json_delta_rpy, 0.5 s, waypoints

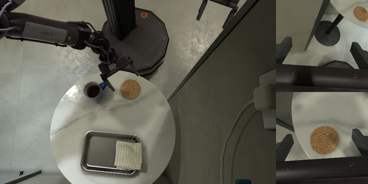R 319 -346 876, 61 -7 -79, -22 -97 -8, 110. L 410 79 936, 27 -70 -66, -82 -53 22, 110. Camera 523 -452 1773, -14 12 -98, 70 71 -1

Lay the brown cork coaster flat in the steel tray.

{"right": {"position": {"x": 7.5, "y": 12.8, "z": -103.7}, "rotation": {"roll": -2.7, "pitch": 10.4, "yaw": -9.8}}, "left": {"position": {"x": 0.2, "y": 0.2, "z": -0.2}, "rotation": {"roll": -0.1, "pitch": -0.1, "yaw": 0.0}}}
